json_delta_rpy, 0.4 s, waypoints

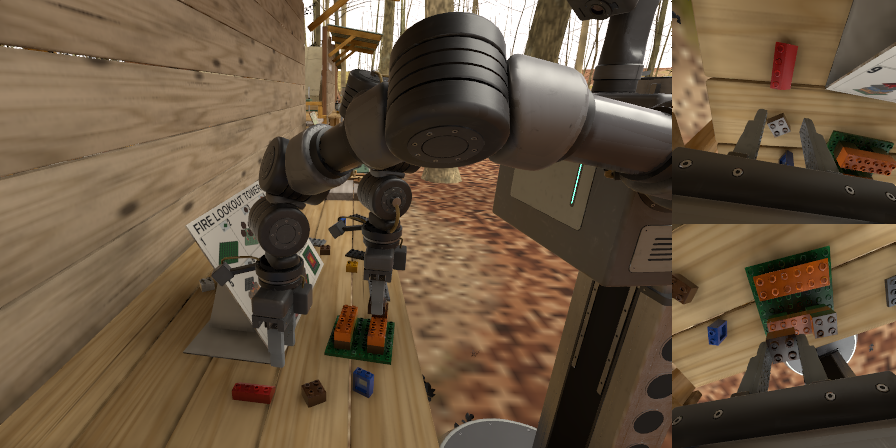R 434 33 868, -1 -1 -100, -26 -97 1, 31. L 604 138 854, 0 0 -100, -27 -96 0, 41. Base. Camera 557 622 1237, -7 -94 -34, -100 7 1

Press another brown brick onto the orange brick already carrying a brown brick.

{"right": {"position": {"x": -1.5, "y": 8.1, "z": -12.0}, "rotation": {"roll": 0.7, "pitch": -0.1, "yaw": 0.7}, "grip": 0.00}, "left": {"position": {"x": -0.1, "y": -0.7, "z": 0.5}, "rotation": {"roll": 0.2, "pitch": 0.1, "yaw": 0.0}}}
